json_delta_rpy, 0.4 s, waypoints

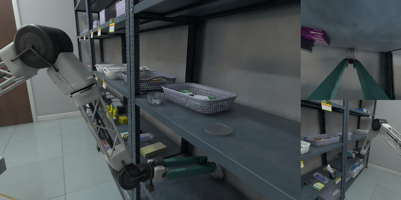R 1191 472 112, 69 70 -20, -71 70 0, 28. Camera 1171 -334 644, -30 91 -27, 95 32 1

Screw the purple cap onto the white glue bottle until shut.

{"arm": {"position": {"x": 6.4, "y": 6.9, "z": -11.9}, "rotation": {"roll": 2.9, "pitch": 4.2, "yaw": -4.8}, "grip": 0.00}}
